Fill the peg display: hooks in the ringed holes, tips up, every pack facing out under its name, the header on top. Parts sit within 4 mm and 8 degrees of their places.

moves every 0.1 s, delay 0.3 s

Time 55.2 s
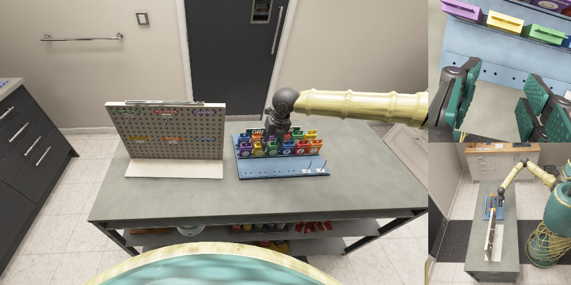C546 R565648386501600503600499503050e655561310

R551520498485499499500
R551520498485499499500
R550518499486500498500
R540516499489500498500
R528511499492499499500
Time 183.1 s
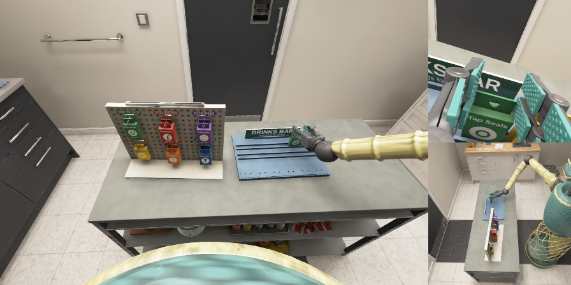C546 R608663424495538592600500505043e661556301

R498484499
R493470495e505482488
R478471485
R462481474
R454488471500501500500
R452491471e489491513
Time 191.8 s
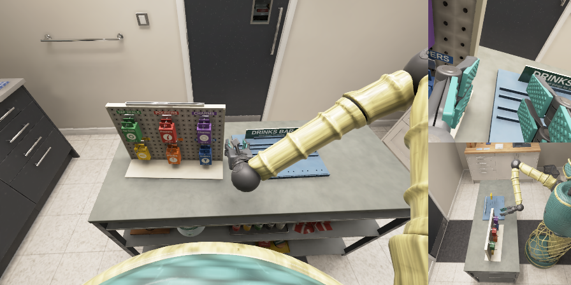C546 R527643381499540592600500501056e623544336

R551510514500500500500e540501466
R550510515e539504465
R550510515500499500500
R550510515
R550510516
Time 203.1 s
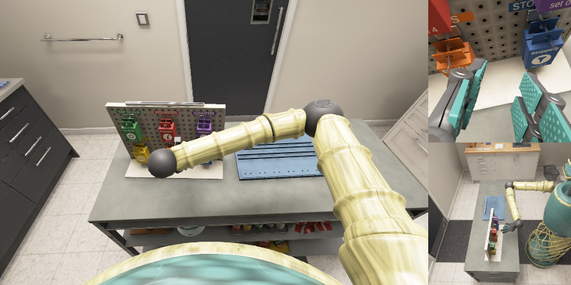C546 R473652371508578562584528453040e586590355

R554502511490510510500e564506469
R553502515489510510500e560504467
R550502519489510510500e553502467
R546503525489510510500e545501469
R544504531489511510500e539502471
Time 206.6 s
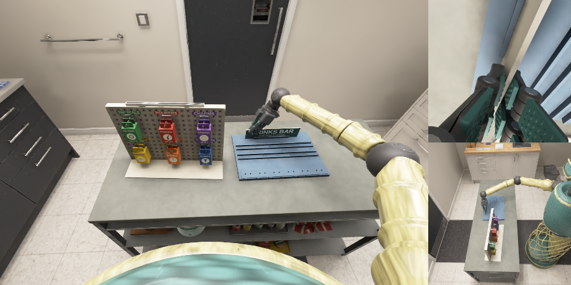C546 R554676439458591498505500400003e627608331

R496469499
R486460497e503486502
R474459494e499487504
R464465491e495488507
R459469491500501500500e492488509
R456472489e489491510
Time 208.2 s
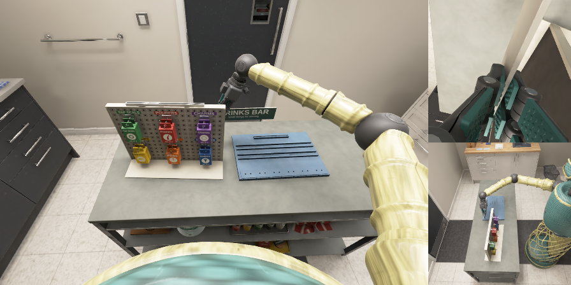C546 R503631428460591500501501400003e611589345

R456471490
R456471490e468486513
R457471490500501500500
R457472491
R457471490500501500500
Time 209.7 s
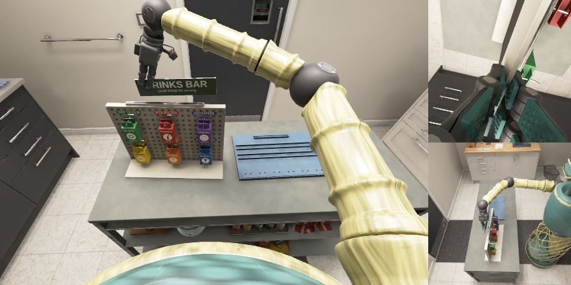C546 R433584410462592502497500400003e560561359

R499509499
hold
R500500499
hold
hold
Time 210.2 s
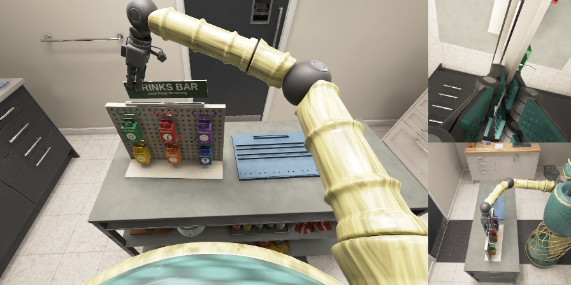C546 R428586406462592501496500400003e558562359

hold
R499501500
R498503499500500499500
R498505499
R498505500500500499500
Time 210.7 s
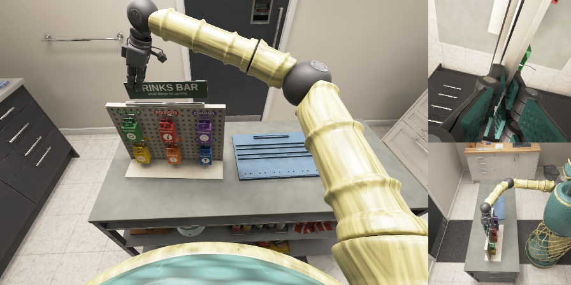C546 R428587406462592501497500400003e558562359

R498505500
R498504500
R499503500
R499503500
R499503500
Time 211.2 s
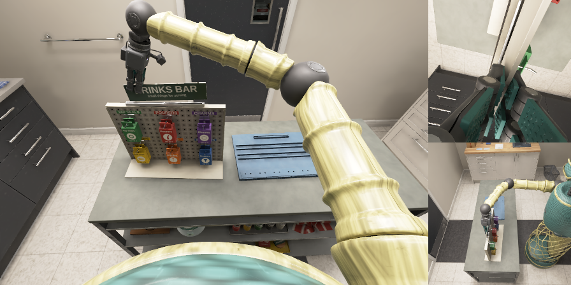C546 R427589405463593501497500400003e557563360

R499502500
R499502500
R498502500
R498502500
hold
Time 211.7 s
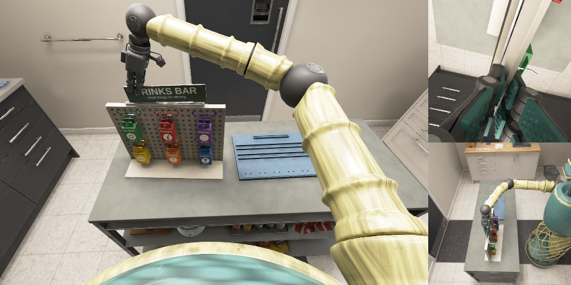C546 R427591406463593501497500400003e557563360

hold
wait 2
R499500499
R497500499
R495499500
R494499500
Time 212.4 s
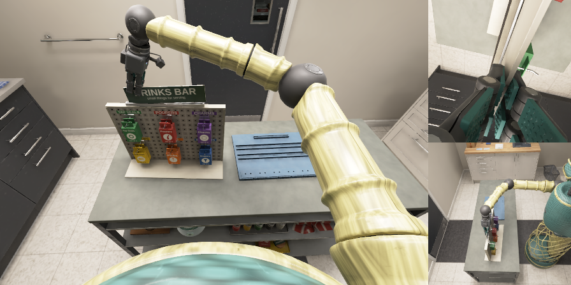C546 R426591406463593501497500400003e556564360

R494500500
R495501499
R497501499501500501500
R499502499501500502500
R501502500500500503500
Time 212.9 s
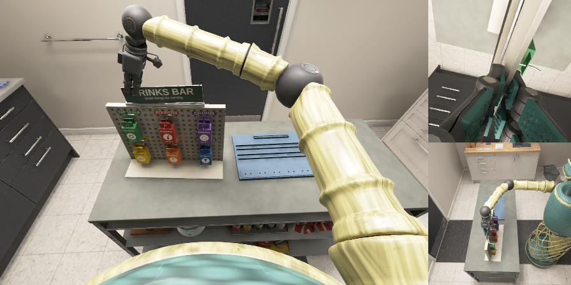C546 R424592406463593501496500400003e554563360

R501503500
R501503500500500501500
R501502499500500501500
R501502499
R501502500
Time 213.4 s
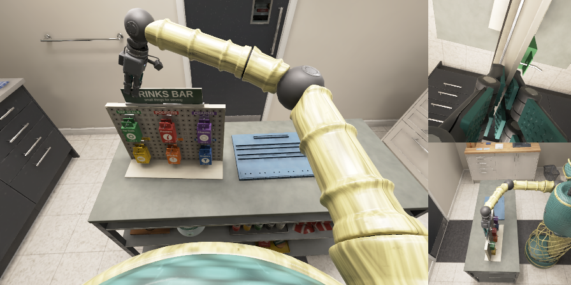C546 R424593406460591502497500400003e556565360

hold
hold
hold
R500500500500500500518
hold
hold
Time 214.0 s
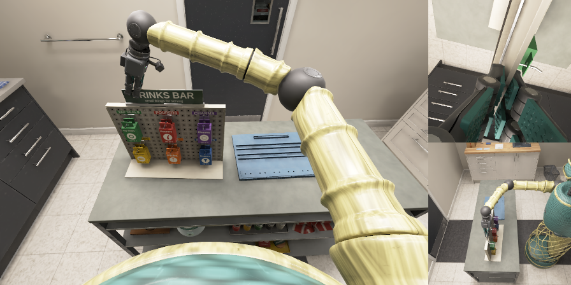C546 R424594406459591502497500400003e557566360

hold
R499500499500500500506
R500490499
R500476499500500500510
R500463496
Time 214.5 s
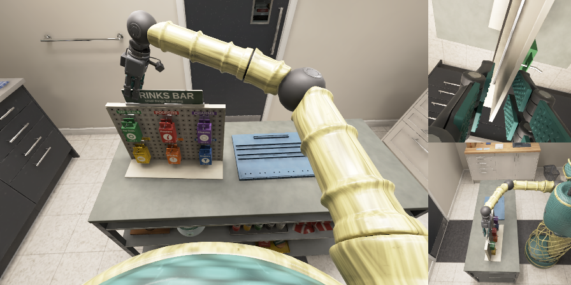C546 R424594406459591502497500400027e557566360

R499457489e497477498
R499464475e503482498
R499479461e507490499
R499490453
R498494451
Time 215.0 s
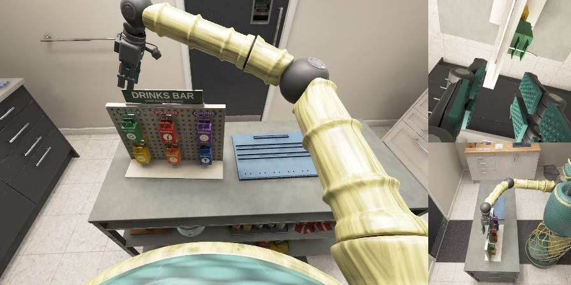C546 R424580403459591502497500400040e556559359

R498496457
R499498468
R499499482
R500500494
hold
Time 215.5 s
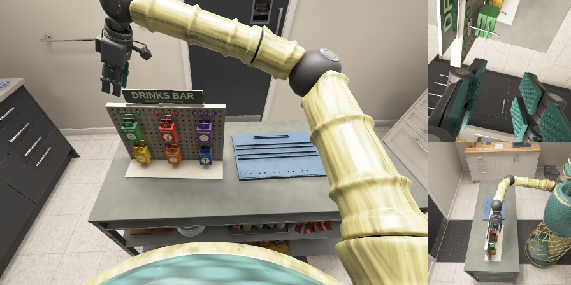C546 R423573379459591502496501400040e561553359

hold
hold
hold
hold
hold
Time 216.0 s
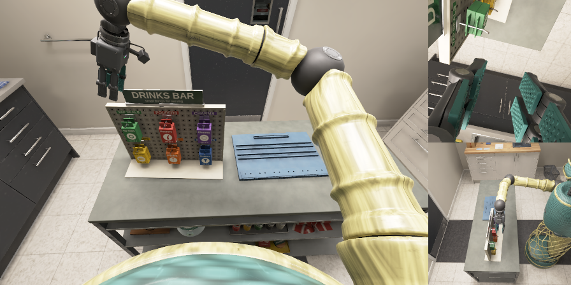C546 R423573376459591502496500400040e561553358

hold
R500508498503497497500
R501516497506494493503
R500522496509492490500e489497500
R501525495511490489500e488496500
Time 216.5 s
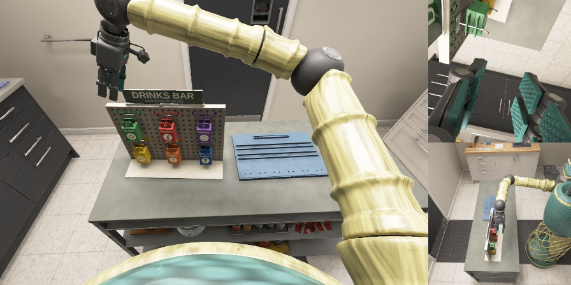C546 R423573376459591502497500400040e561553358

R501526496511489489500
R501526496511489488504
R501526496511490488500
R500525497511490488500
R500525497511489488500
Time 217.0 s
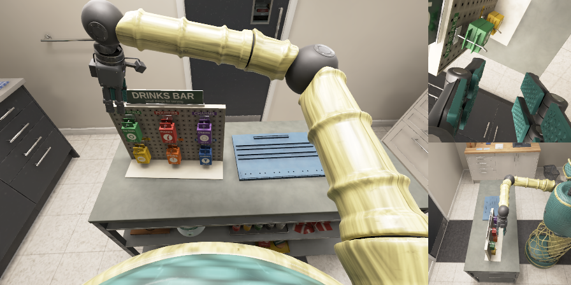C546 R423586374476596513517517403046e555550358

R500524497511490489503
R500524497510490489500
R499524497510490488500
R499524498511489488500e481494497
R498524498511489489504e482495497
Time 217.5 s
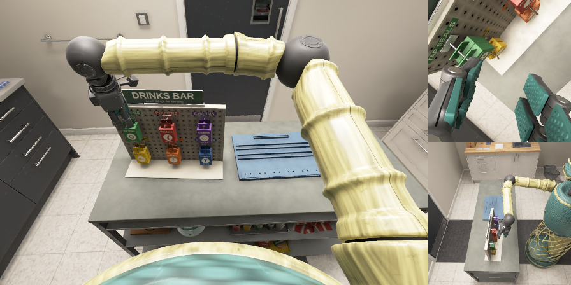C546 R424600372493595530540530413050e547545357

R499523499511490489500e482496497
R499522498511490488500
R498523498511490488500
R496524499511489489500
R496526499511489489500
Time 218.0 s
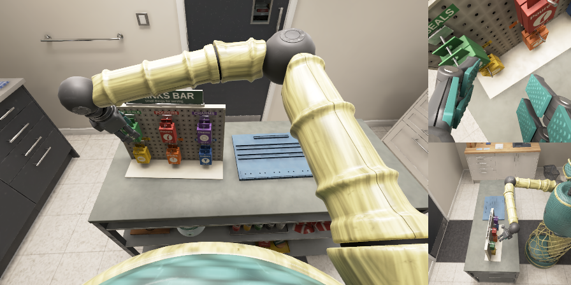C546 R423612371505588547561535429054e539543356

R496528500511490489500
R495529500511490488500
R494529500510489488500
R493529501510489489500e471506493
R493528502511490489500e472512494
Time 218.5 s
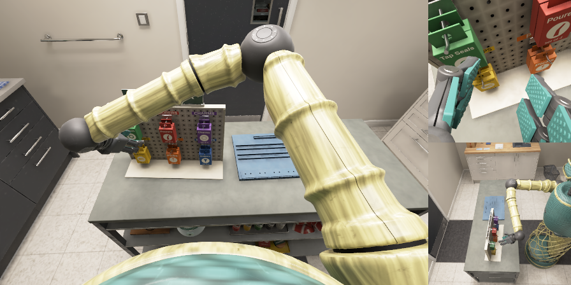C546 R421628371512573567582531452054e522540352

R493528502511490489500e478524498
R492527503511489489500e486535502
R491526504511489489500e489541503
R491524504511490489500e491538502
R492520504511490489500e489529499
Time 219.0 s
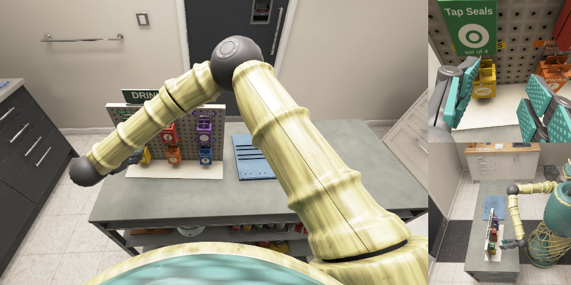C546 R417644372511555583595518475054e509551351

R493516506510490489500e494528500
R495513513506493493500e506529504
R497510519e512528506
R499505514e509518504
hold
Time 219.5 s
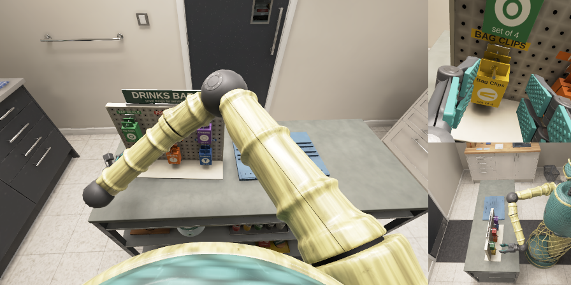C546 R413655375504537593600500495054e507568352

R499501499
R500499500
hold
hold
hold
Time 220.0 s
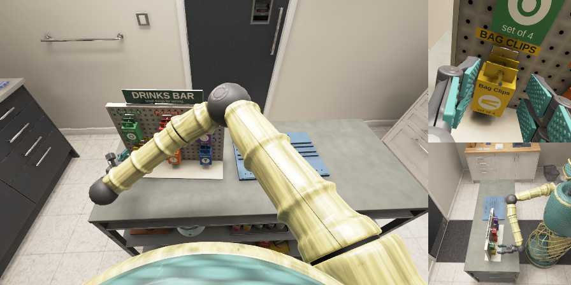C546 R412657380503536593600500496054e509573353

R501500500
R501500500
hold
hold
R500499508
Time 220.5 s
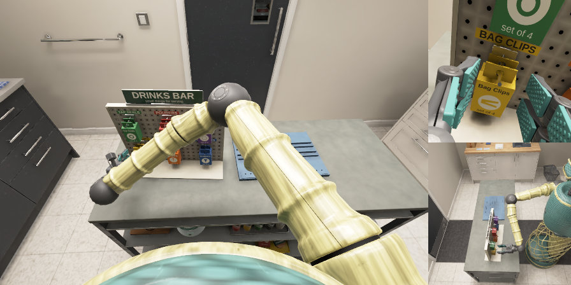C546 R412658380503536593600500496054e509573353

R500499516
R501499521
R501499521501500500500
R500498519
R500499515
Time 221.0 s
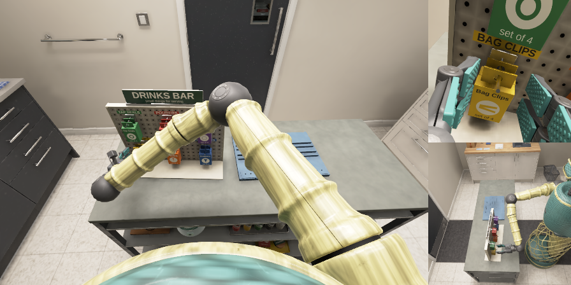C546 R413657385503536593600500496054e510572353

R500500508
hold
hold
R500499499500500500487
hold
